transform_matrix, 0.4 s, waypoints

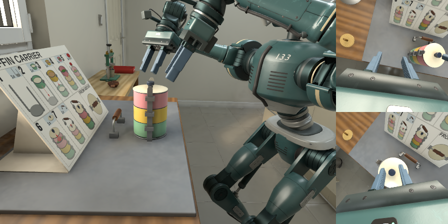R 549 -41 229, 48 28 -83, 49 -87 0, 37. L 558 167 255, 47 -16 -87, -33 -94 0, 55. Base. Camera 754 647 349, -35 -87 -34, -93 36 4
right matrix: 0.722 0.493 0.485 0.549 0.408 -0.870 0.277 -0.041 0.558 -0.003 -0.830 0.229; gripper: 0.037
left matrix: 0.820 -0.328 0.470 0.558 -0.285 -0.945 -0.161 0.167 0.497 -0.002 -0.868 0.255; gripper: 0.055
base: 0.000 0.000 0.000

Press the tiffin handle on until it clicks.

right matrix: 0.606 0.699 0.380 0.604 0.595 -0.715 0.367 -0.072 0.528 0.004 -0.849 0.228; gripper: 0.040
left matrix: 0.820 -0.328 0.470 0.558 -0.285 -0.945 -0.161 0.167 0.496 -0.002 -0.868 0.255
